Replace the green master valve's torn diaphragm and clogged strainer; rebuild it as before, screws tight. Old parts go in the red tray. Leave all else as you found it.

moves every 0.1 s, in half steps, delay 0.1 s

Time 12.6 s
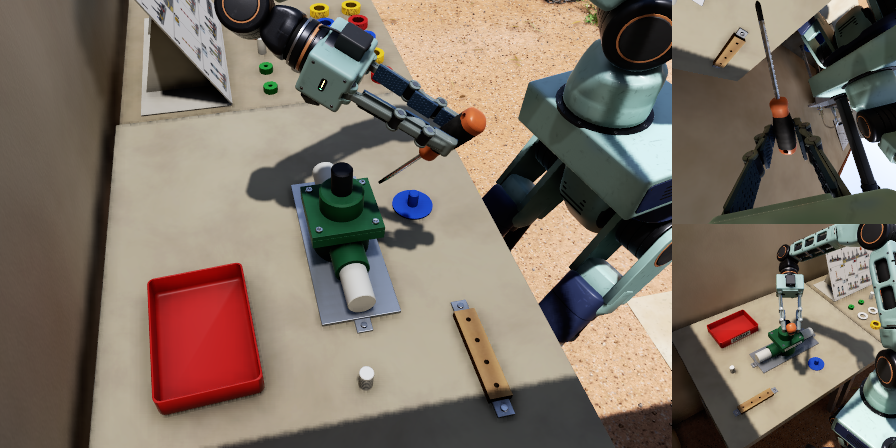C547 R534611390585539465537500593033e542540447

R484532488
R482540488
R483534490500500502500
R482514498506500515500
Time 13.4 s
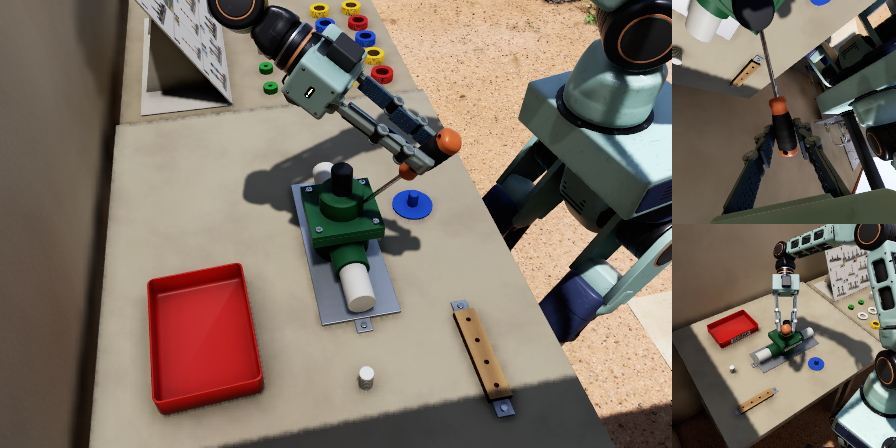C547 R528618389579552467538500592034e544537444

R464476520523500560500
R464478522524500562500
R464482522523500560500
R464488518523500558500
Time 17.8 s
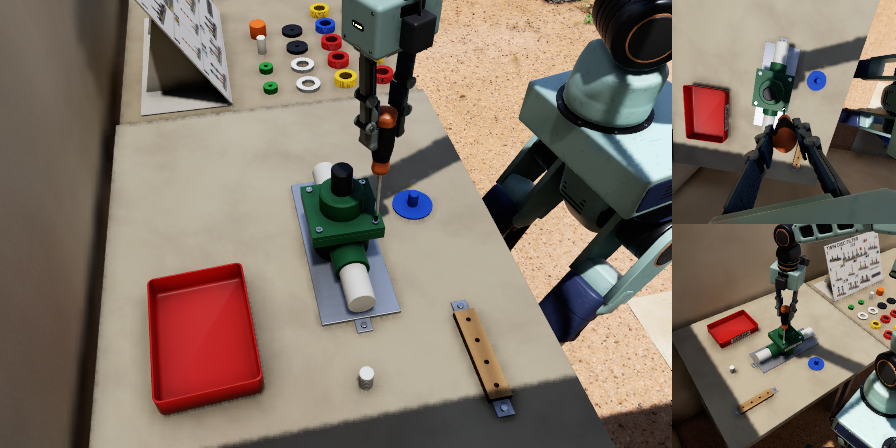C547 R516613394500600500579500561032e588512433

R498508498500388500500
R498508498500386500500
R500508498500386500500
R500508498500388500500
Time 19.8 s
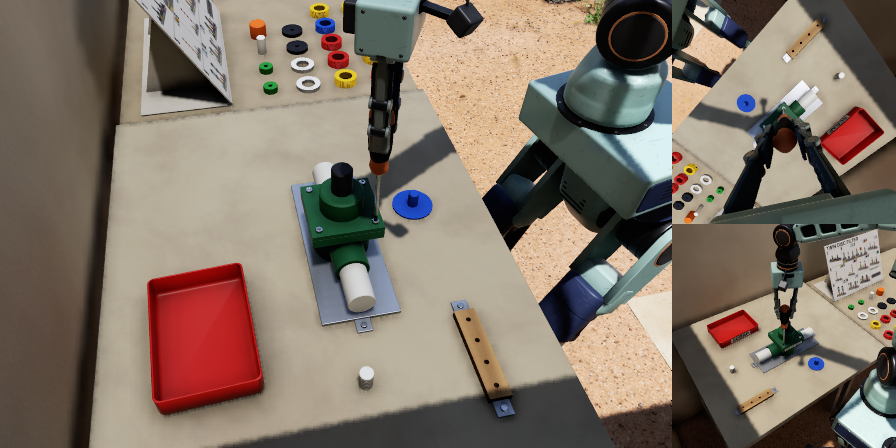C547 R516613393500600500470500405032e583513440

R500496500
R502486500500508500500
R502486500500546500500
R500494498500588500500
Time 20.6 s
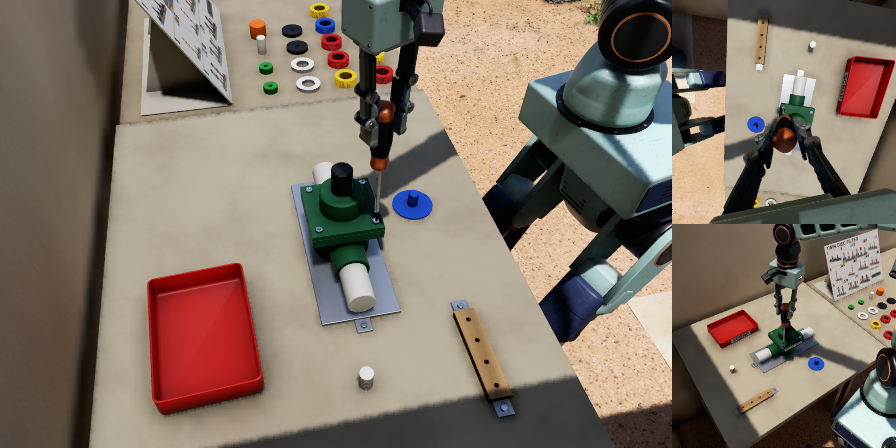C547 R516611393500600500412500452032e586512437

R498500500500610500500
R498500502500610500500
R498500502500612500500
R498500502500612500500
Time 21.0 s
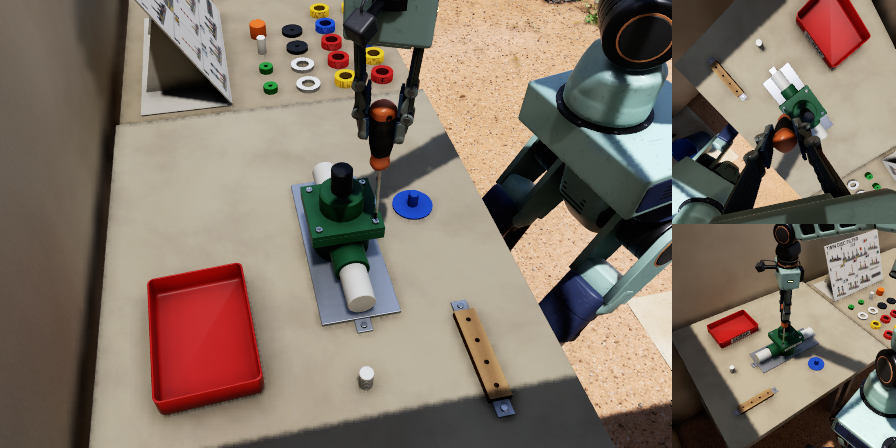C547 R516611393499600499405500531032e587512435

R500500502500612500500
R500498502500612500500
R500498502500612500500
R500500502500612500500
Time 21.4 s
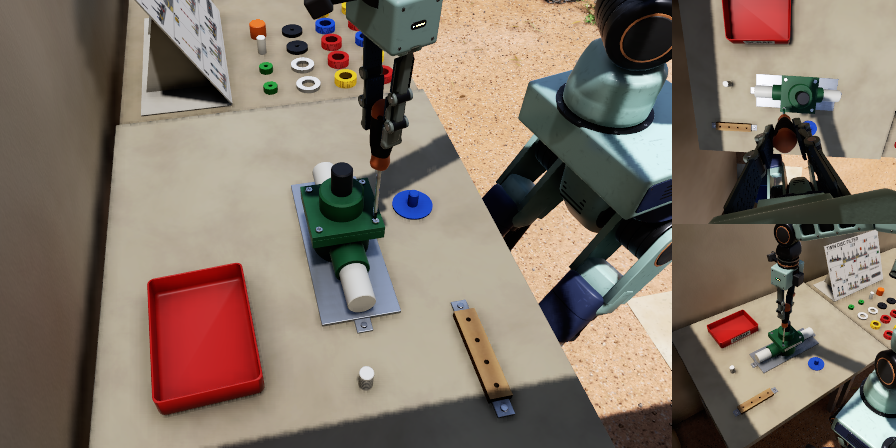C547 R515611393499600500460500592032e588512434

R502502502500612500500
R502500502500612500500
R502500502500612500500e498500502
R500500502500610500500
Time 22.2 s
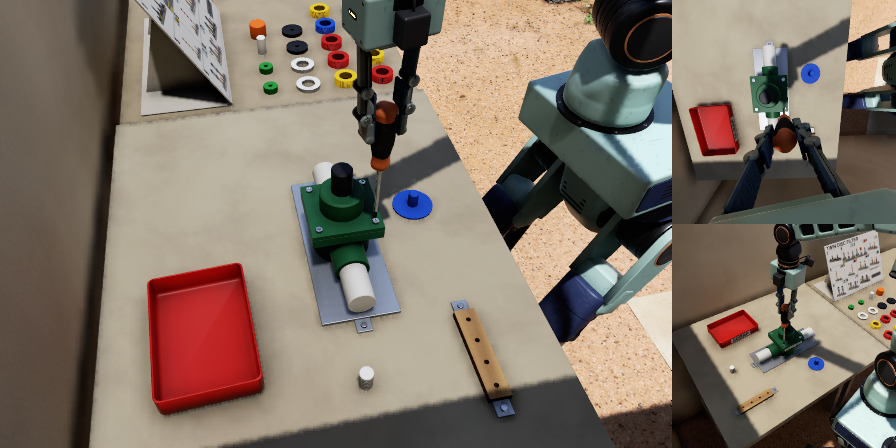C547 R516611394499600500591500541032e589512433

R500500500500610500500
R502500500500604500500
R502500498500566500500
R500500500500524500500
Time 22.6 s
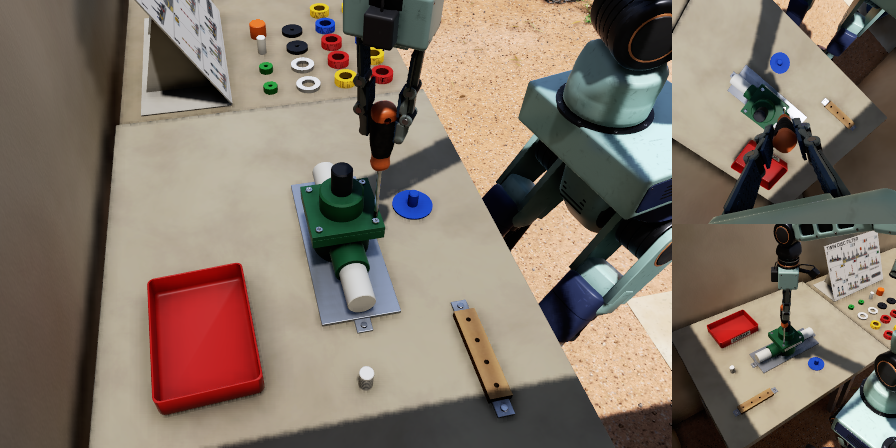C547 R516611394500600500592500460032e589512432

hold
hold
R502510498500500500500
R500518498500494500500
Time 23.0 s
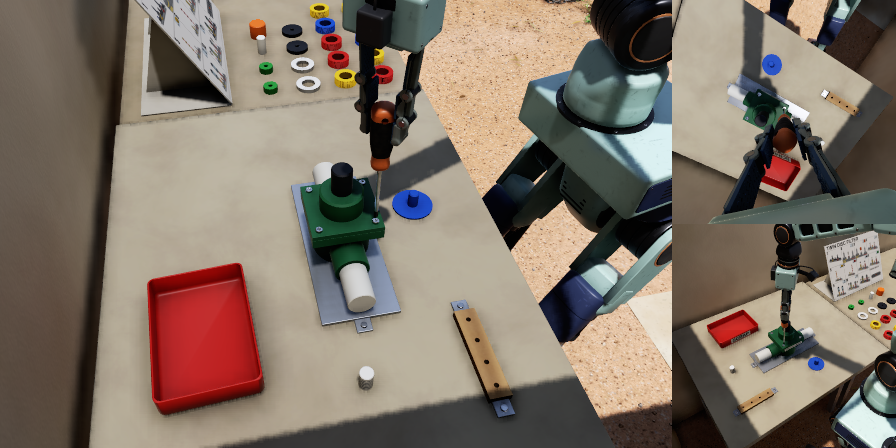C547 R516611394500600500582500443032e589512432

R500514500498454500500
R498508502498412500500
R498506500500392500500
R498506500500388500500
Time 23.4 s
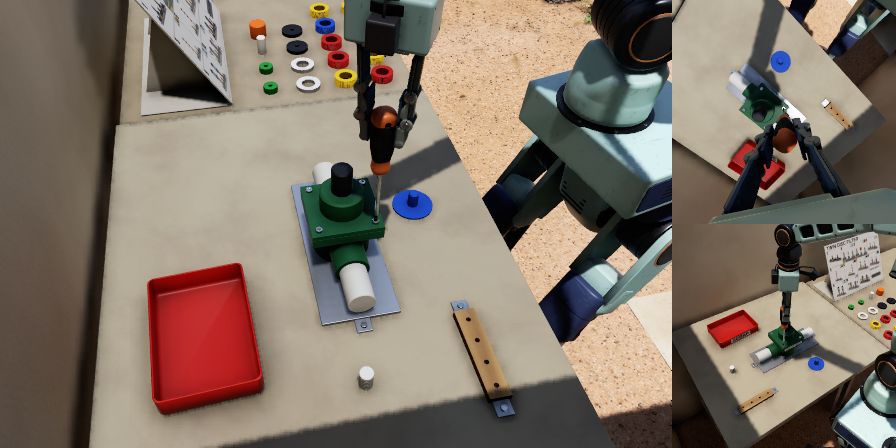C547 R516613394500600500593500463032e589512432

R498506500500386500500
R498506500500388500500e493502509
R496506500500388500500
R496506500498388500500
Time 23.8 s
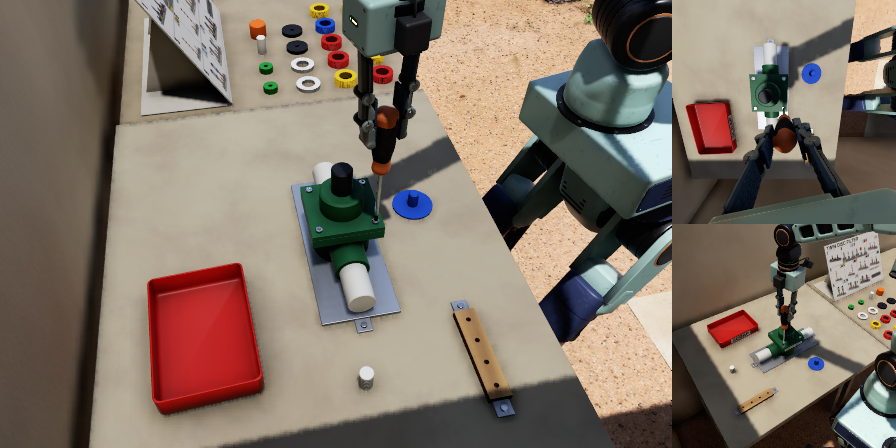C547 R516613394500600500590500544032e588512433

R498506500498388500500
R498506498500386500500
R498506496500386500500
R500506498498388500500
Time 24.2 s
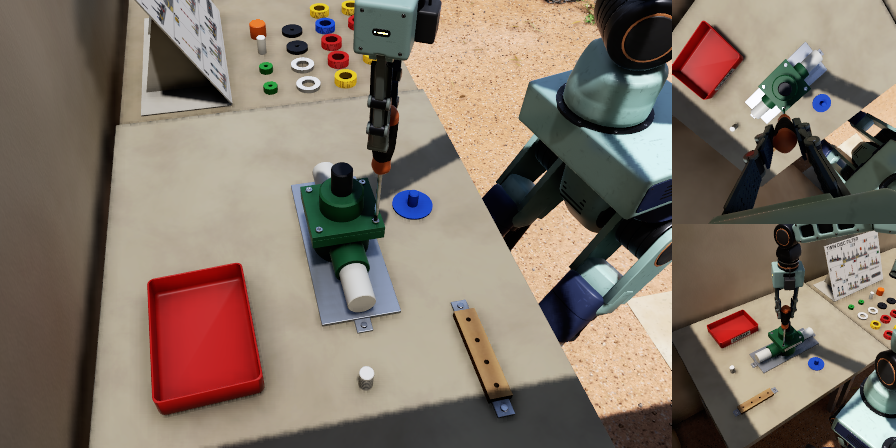C547 R516613394500600500518500598032e587512434

R500506498498388500500
R502506498498386500500
R500506498498386500500e494502513
R500504500498386500500
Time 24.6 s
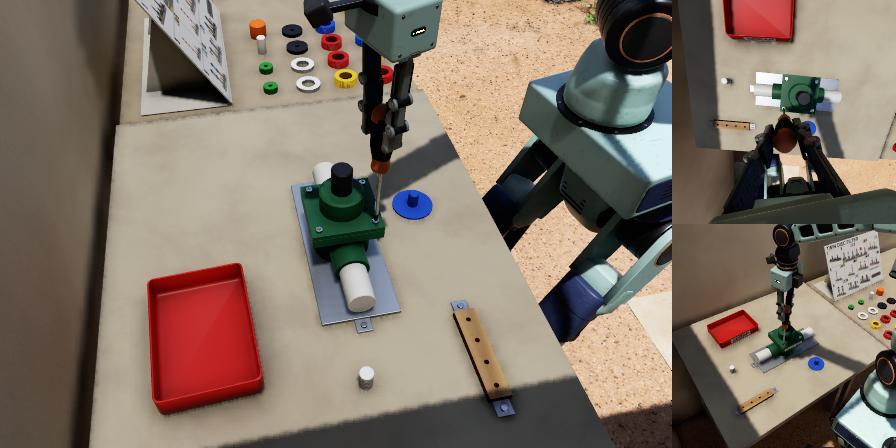C547 R516613393500600500440500580032e586512435

R500504500498388500500
R502504500500386500500
R502504500500388500500
R500504500500388500500
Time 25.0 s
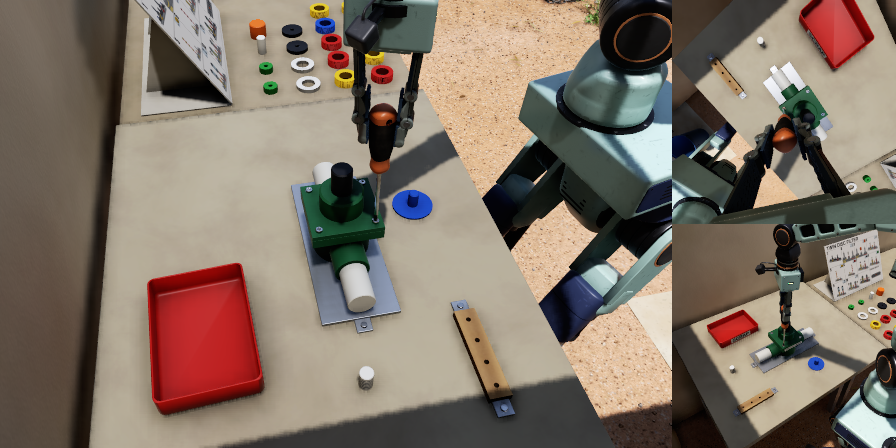C547 R516613393500600500400500508032e585513437

R500504500500386500500
R500504500500386500500e490504517
R500504500498388500500
R500504502498396500500
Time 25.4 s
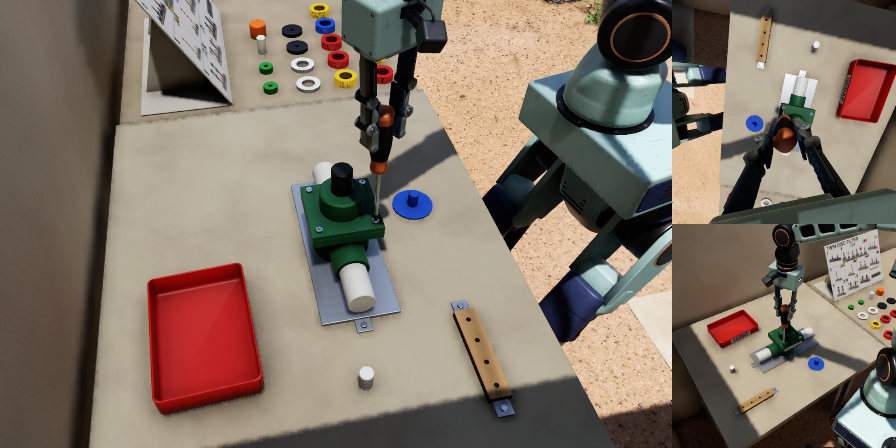C547 R516613393500600501427500431032e584513439

R500504500498434502500
R498504500500476502500
hold
R498504500
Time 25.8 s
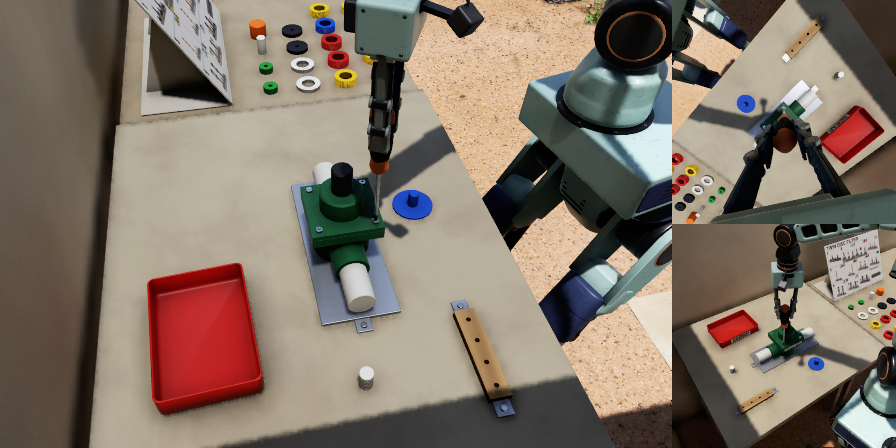C547 R516613393500600500468500405032e583514441

R500502500
R500494500
R500486500500506500500
R500488500500546500500
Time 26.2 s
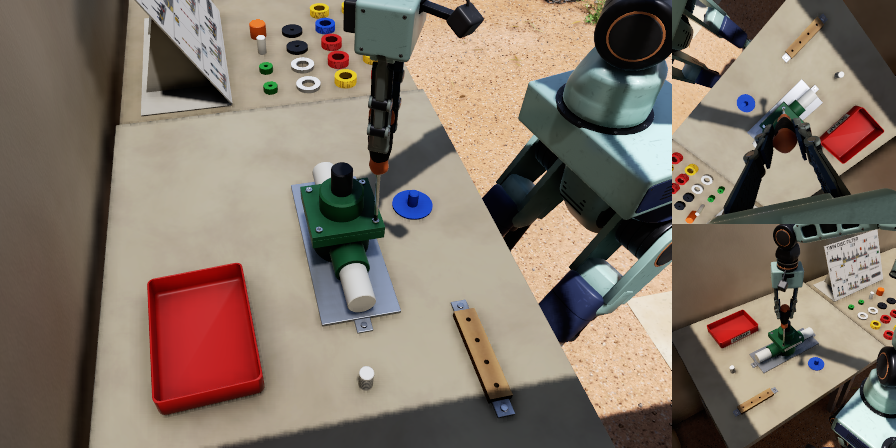C547 R516612393500600500469500405032e583513441

R500494500500588500500
R498498498500606500500
R498500498500610500500
R498500500500612500500
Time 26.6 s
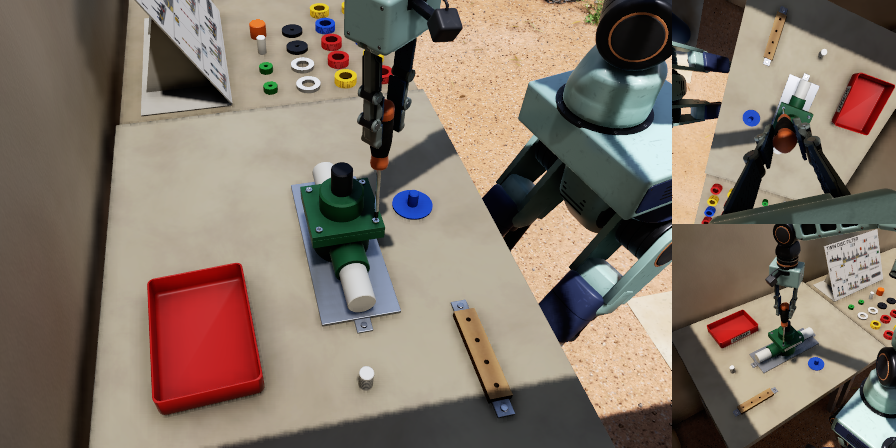C547 R516611393500600500432500427032e585513439

R500500500500612500500
R500500500500612500500
R498500502500610500500
R498500502500610500500
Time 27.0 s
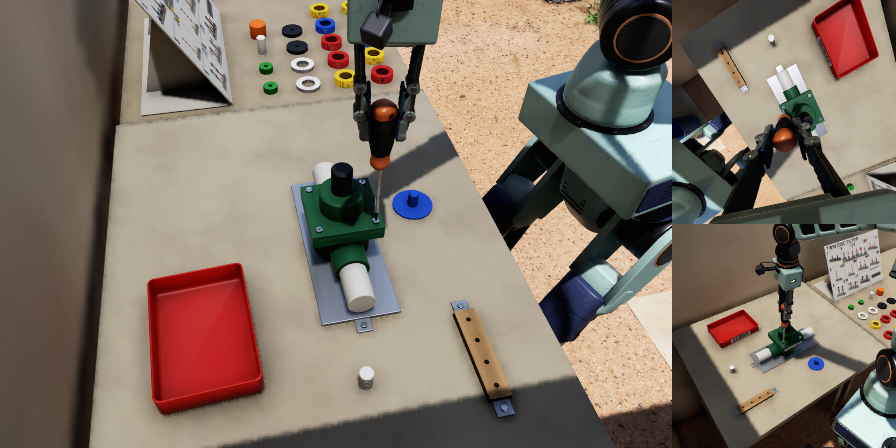C547 R516611393500600500400500502032e587512436

R500500502500612498500e498500500
R500500502500610500500
R498500502500610500500
R500500500500612500500
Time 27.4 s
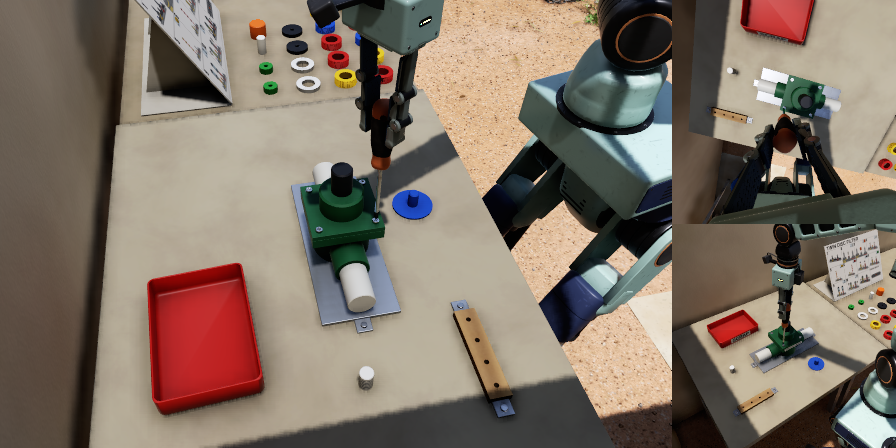C547 R515611393500600500442500581032e587512435

R500500502500612500500
R502498502500612500500
R502498500500610500500
R502500500500610500500
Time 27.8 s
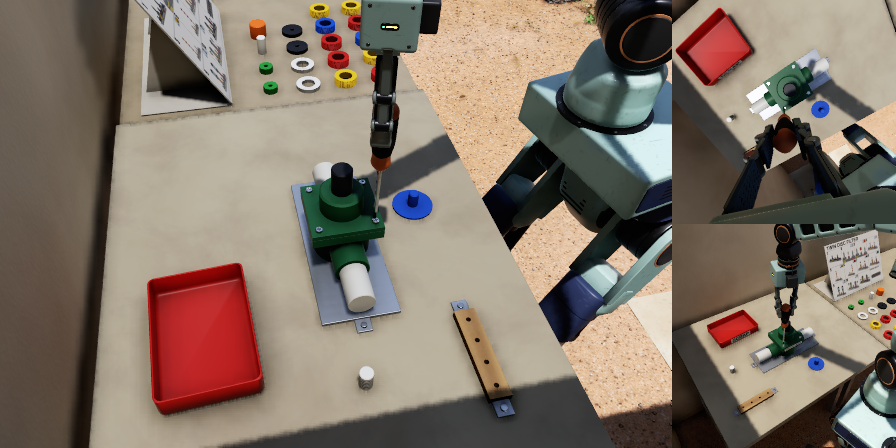C547 R516611394500600500522501598032e588512434

R500502500500612500500
R502500502500612500500
R502500500500612500500
R502500500500610500500
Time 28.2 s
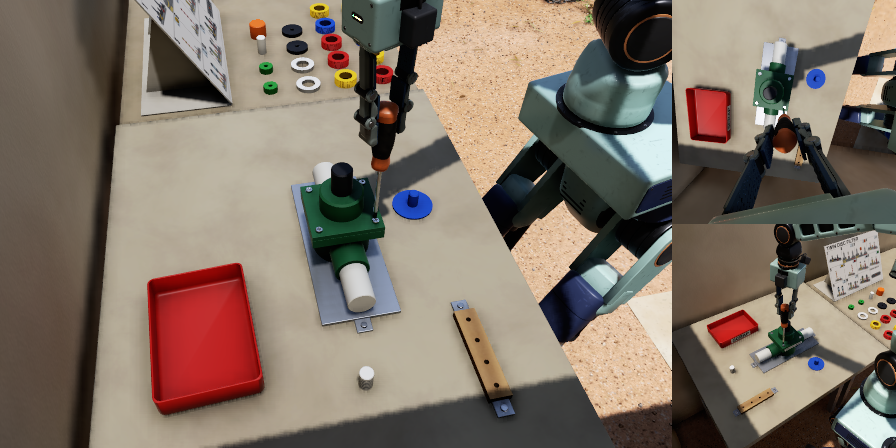C547 R516611394499600500587501549032e589512433

R502500500500612500500
R502498500500612500500
R500498498500604500500
R500500498500566500500
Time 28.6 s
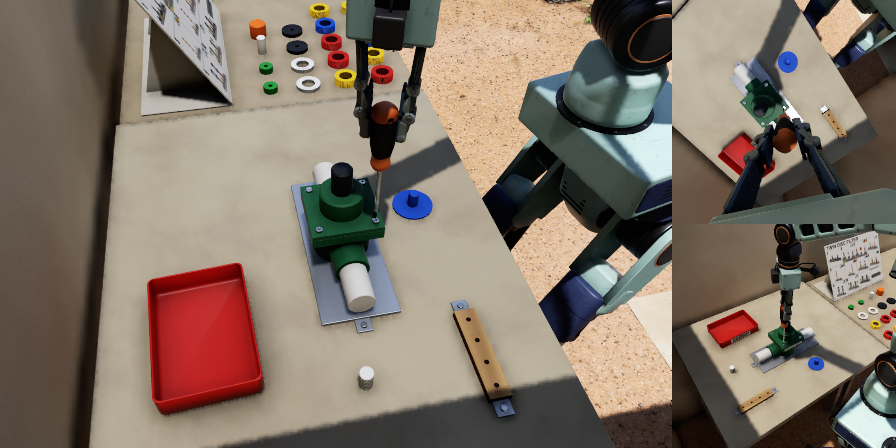C547 R516611394499600500595501469032e590512432

hold
R500500500500504500500
R500498500
hold
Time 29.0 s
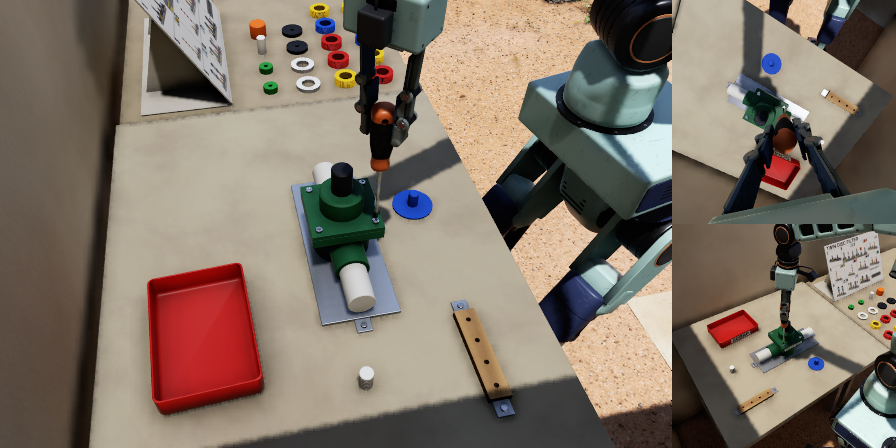C547 R516611393499600500582500443032e590512432

R500500500
R500510502
R500518502500492498500e489502507
R500514502500452498500
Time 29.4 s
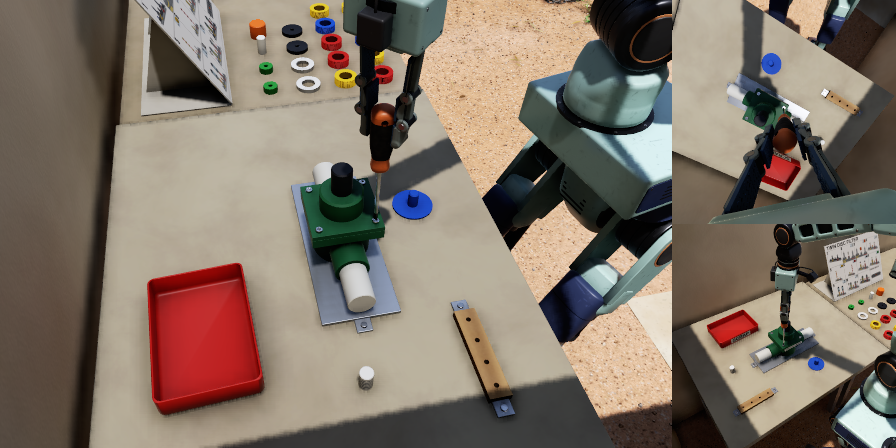C547 R516612393500600500582500443032e589512432

R498508502500412498500
R500508502500390500500
R500506502500388500500
R498506500500388500500
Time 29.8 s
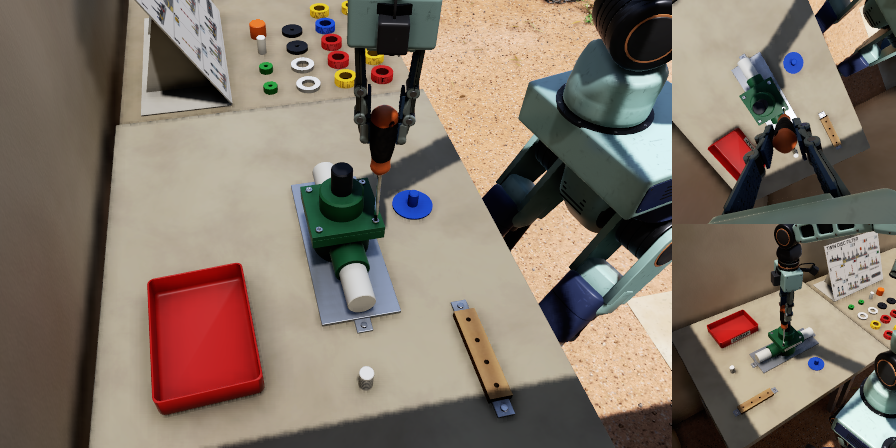C547 R516612394500600500600500504032e588512433

R498506500500388500500
R498506500500388500500
R498506500500386500500
R498506500500388500500
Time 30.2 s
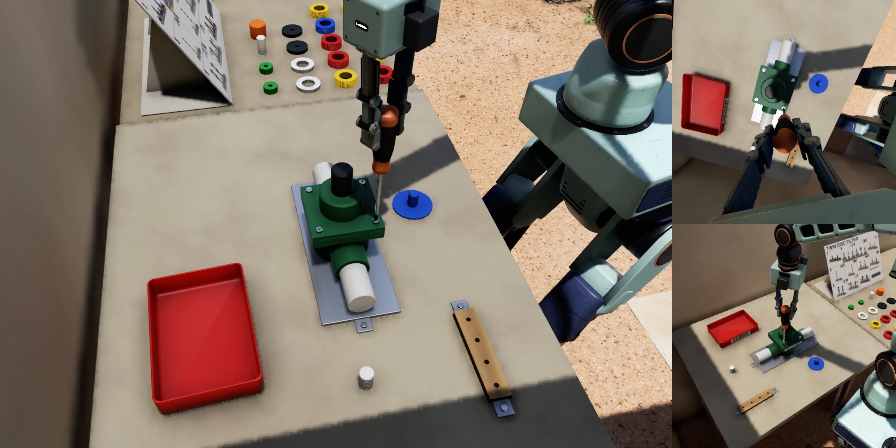C547 R516612394500600500572500569032e588512433

R498506500500386500500e491502509
R500506498500386502500
R500506498500388500500
R500506498500388500500
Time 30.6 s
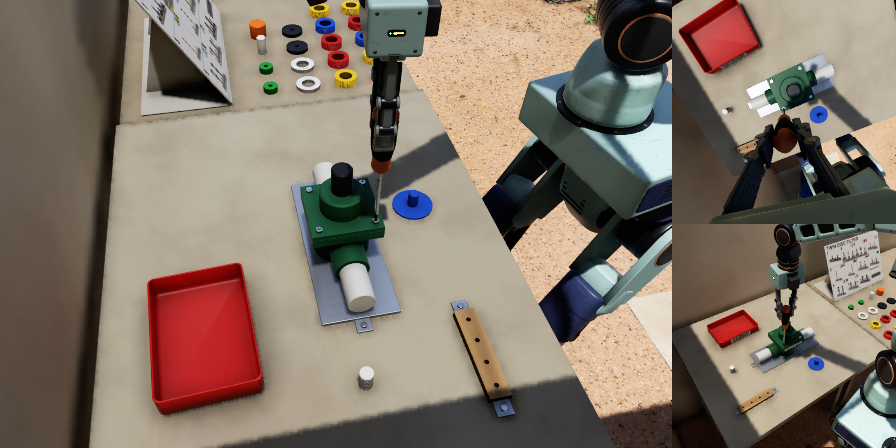C547 R516612394500600500486500599032e587512435

R500506500500388500500
R500506500500386500500
R500504500500386500500e494502513
R500504500500386500500
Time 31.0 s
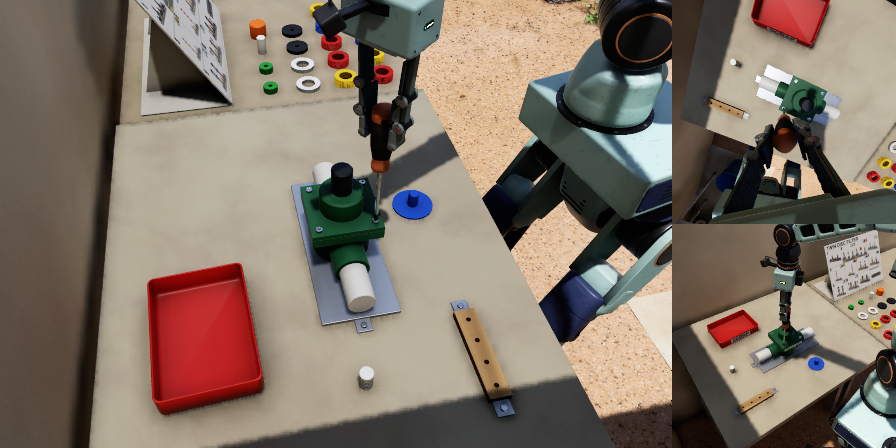C547 R516612393500600500424500565032e586513436

R500504500500388500500
R500504500500388502500
R500504500500388502500
R500504500500386502500
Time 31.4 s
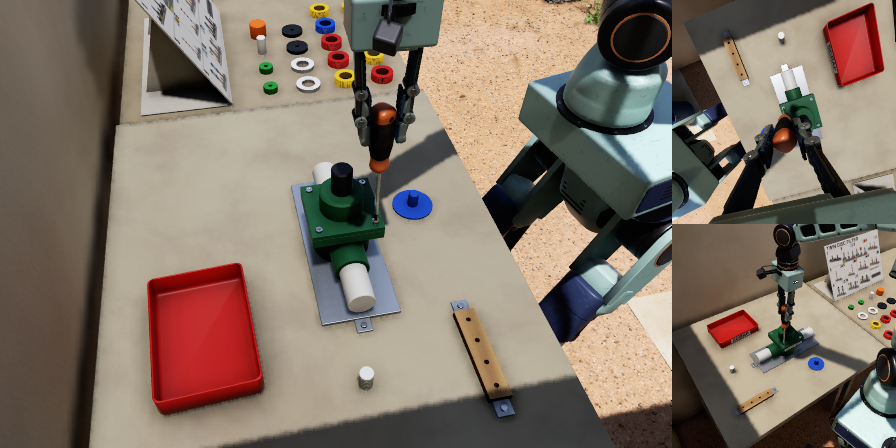C547 R516612393500600500403500477032e585513438

R500504500500386502500e488502520
R500504500500388500500
R500504500498394500500
R500504500498432500500
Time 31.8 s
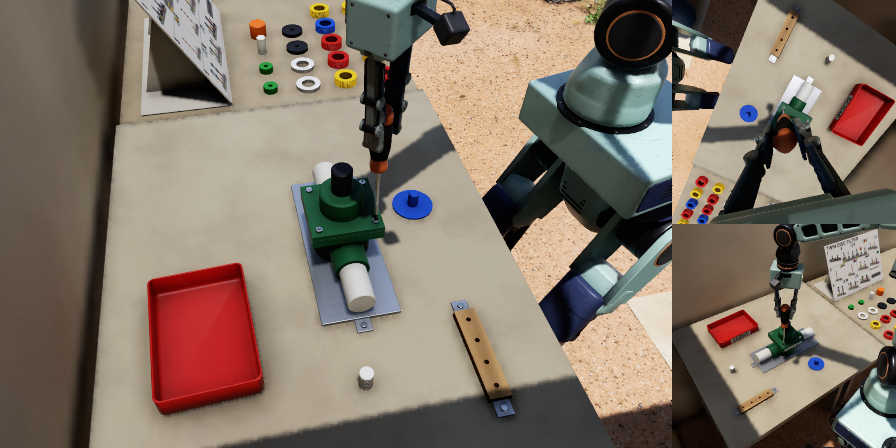C547 R516612393500600500451500413032e583513442

hold
R500504498500494500500
hold
R500502500
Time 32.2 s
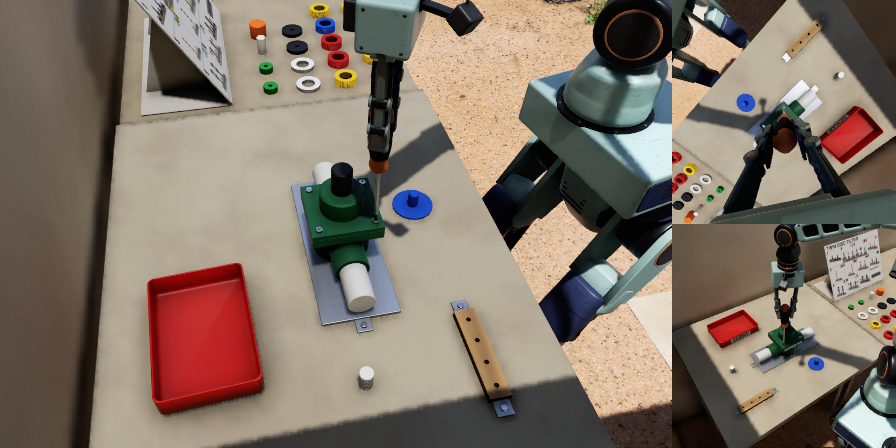C547 R516612393500600500470500405032e582514443

R500494500
R500486500500508500500
R498488500500548500500
R498496500500588500500
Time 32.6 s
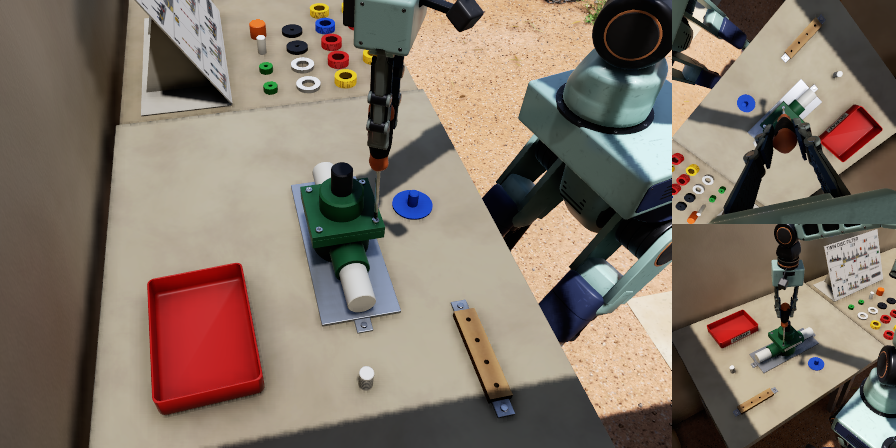C547 R516611393500600500468500405032e583514443

R500500498500606500500
R500498500500610500500
R500498500500610500500
R500500500500610500500
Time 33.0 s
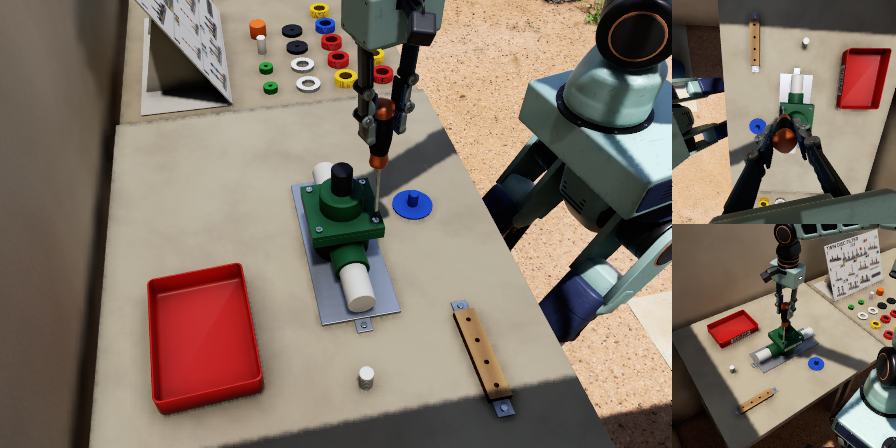C547 R516611393499600500413499451032e585513439

R500500500500612500500
R500500502500612498500
R500500502500610498500
R498500500502612500500
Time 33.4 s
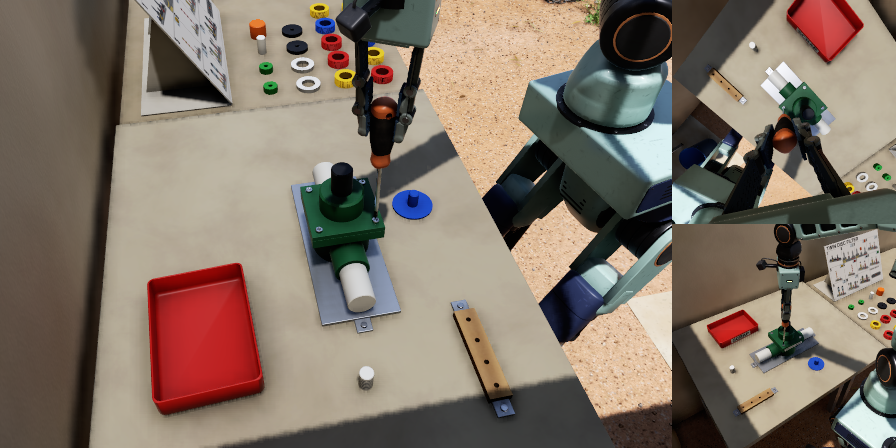C547 R516611394500600500409500542032e587512437

R500500500502610500500
R500500500500612500500e502500500
R500500502500610500500
R500500502500612500500
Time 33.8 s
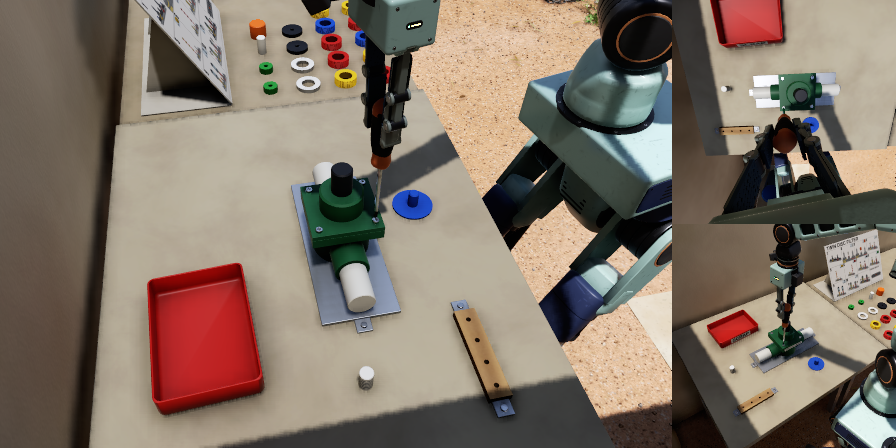C547 R516611394500600500470500595032e587512435

R502500500500612500500
R502500500500612500500
R500500500500610500500
R500500500500612500500
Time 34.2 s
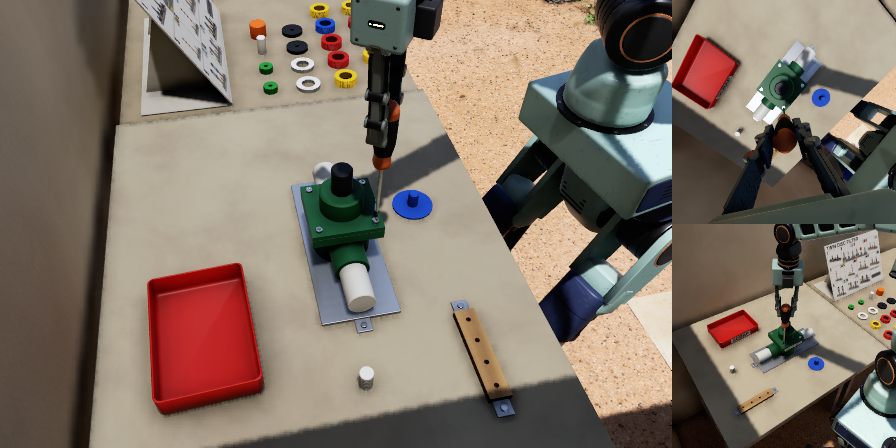C547 R516611394500600500551500586032e588512434

R502498500500610500500
R502498500502612500500
R500500500502612500500
R500502498500612500500
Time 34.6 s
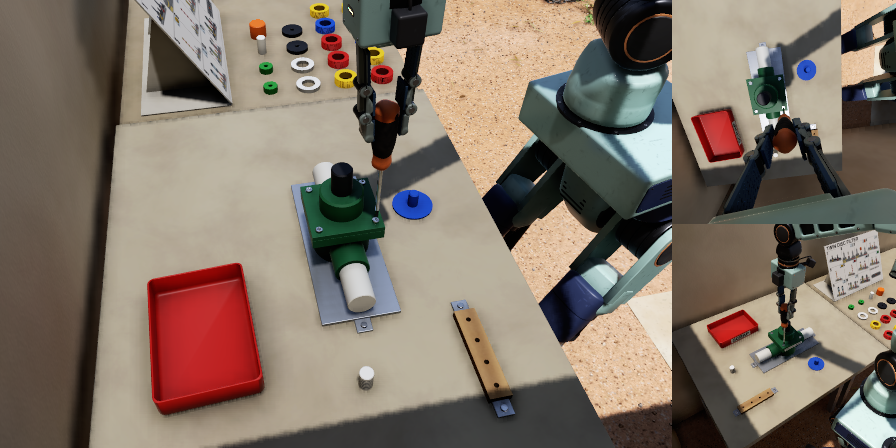C547 R516610394500600500598500521032e589512433

R500500500500610500500
R500498500500604500500
R500498498500566500500
R502500500500524500500
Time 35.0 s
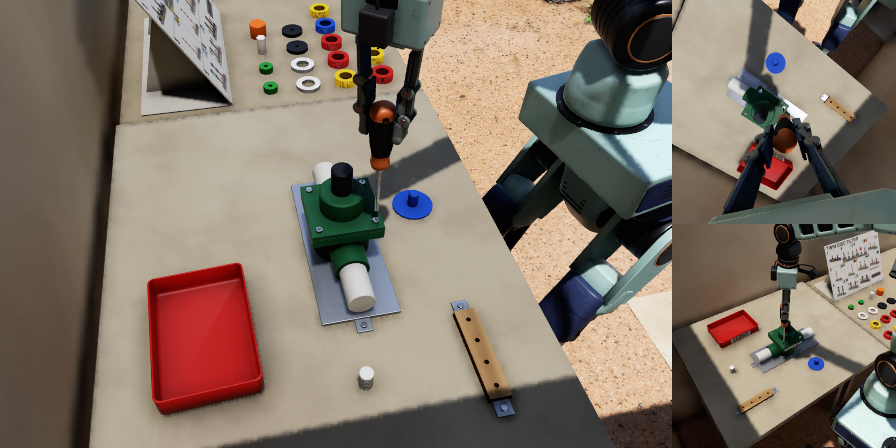C547 R516611393500600500585500447032e589512432

R500500500
hold
R500502500
R500510500500500502500
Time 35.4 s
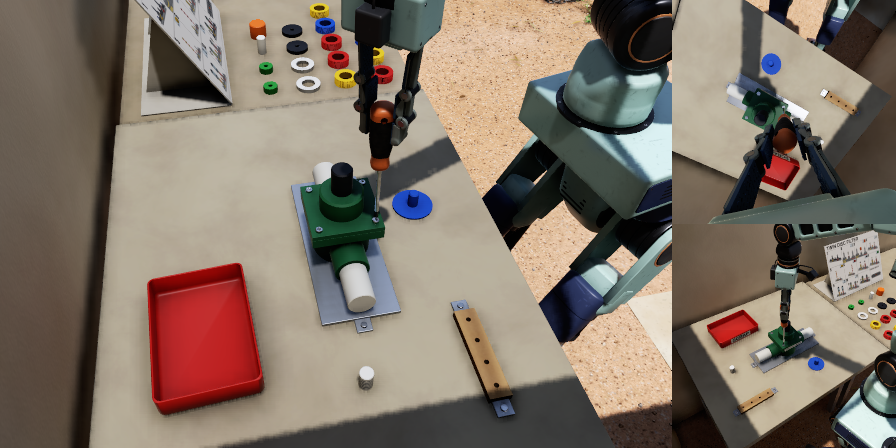C547 R516611393500600500582500443032e589512432

R500518500500494502500e491502505
R500514500500454500500
R498508500500412500500
R498508500500392500500
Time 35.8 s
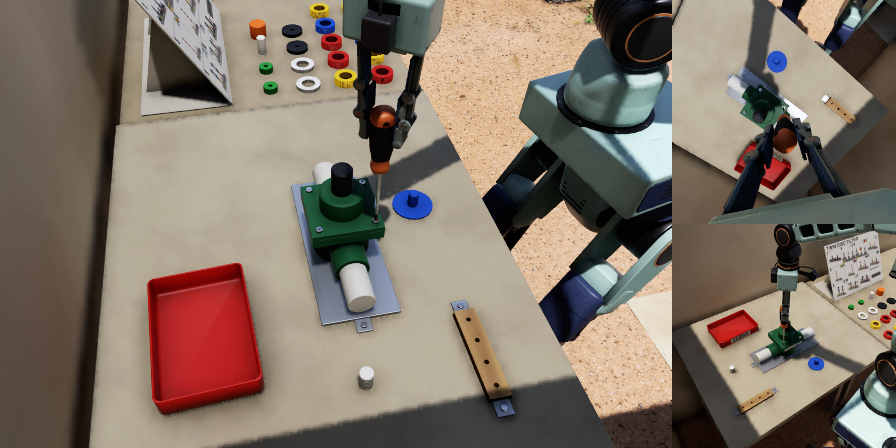C547 R516612393500600499593500463032e588512433

R498506502500386500500
R498506502500386502500
R498506500500388502500
R498506500500388502500
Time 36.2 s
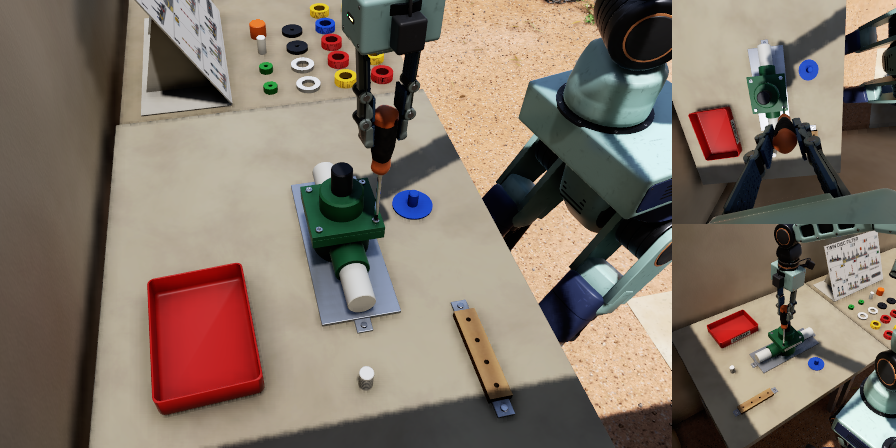C547 R516612393500600499590500544032e588512434

R498506500500386502500
R498506500500386502500
R498506500500388500500e491502511
R498506500500388500500
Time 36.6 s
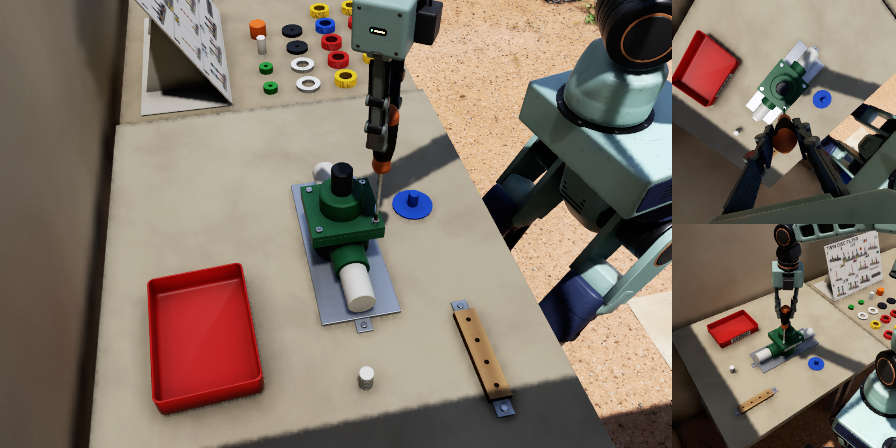C547 R516612393500600500528500596032e587512434

R498506500498386500500
R500506500500386500500
R500506498500386500500
R500506500500388500500
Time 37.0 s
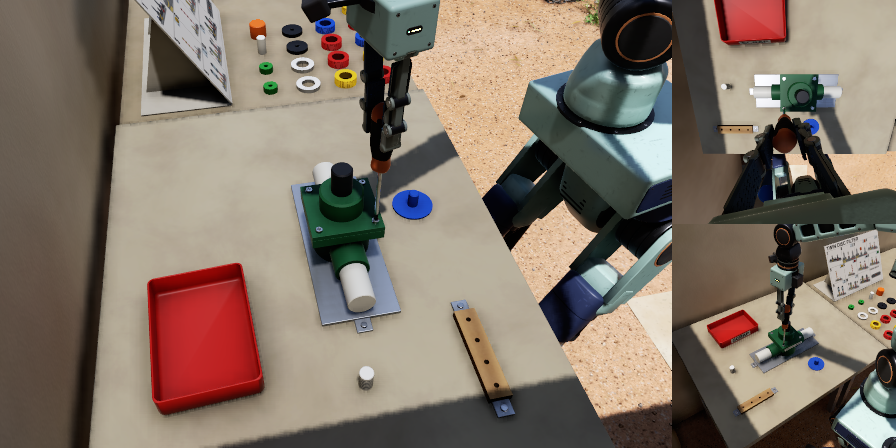C547 R515612393500600500447500585032e586512436

R500506500500388500500e492504513
R500506500500388500500
R500504500500388500500
R500504500500386500500
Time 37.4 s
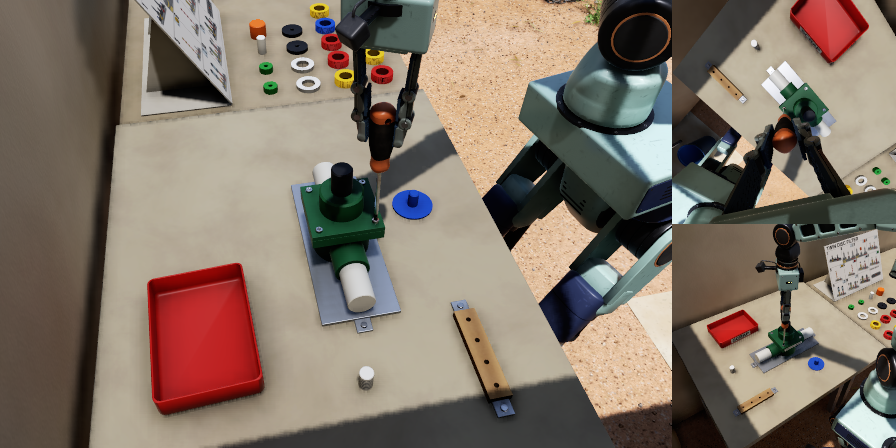C547 R516612393501600500404501529032e584513438

R500504500500386502500e488502518
R500504500498386502500
R498504500498388500500
R500504500500388500500
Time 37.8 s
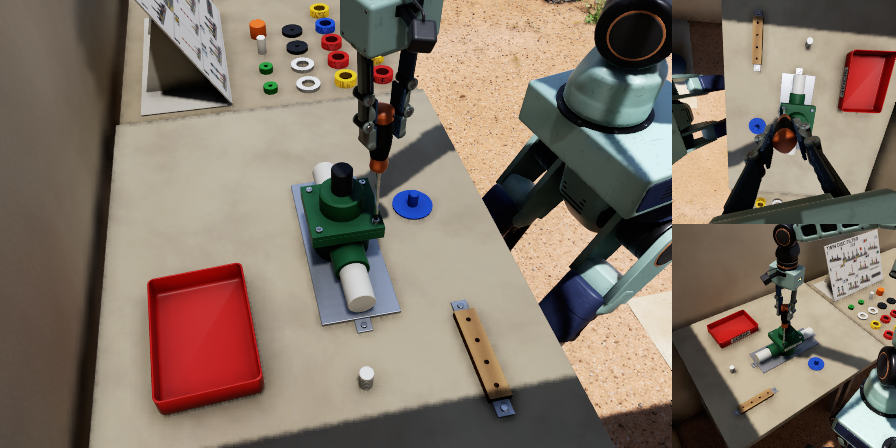C547 R516612393501600500421501439032e582514442

R500504500498396502500
R500504500498432502500
hold
hold
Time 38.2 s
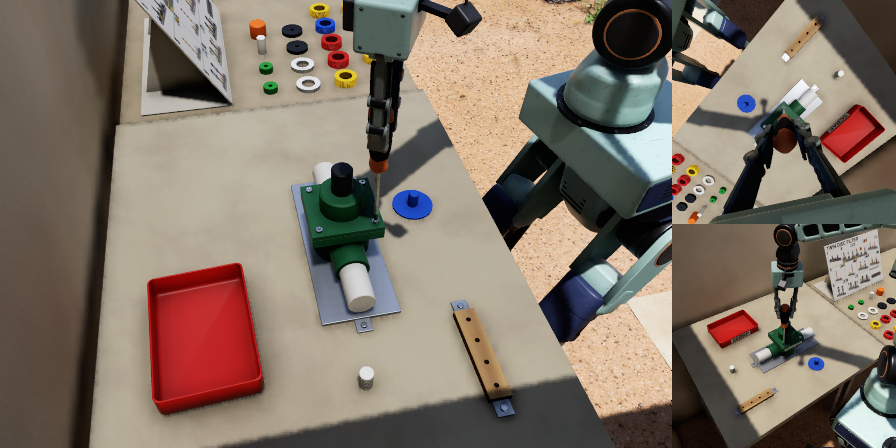C547 R516612393500600500467500405032e580515446

hold
R500494500
R500486500498506500500
R500488500500544500500
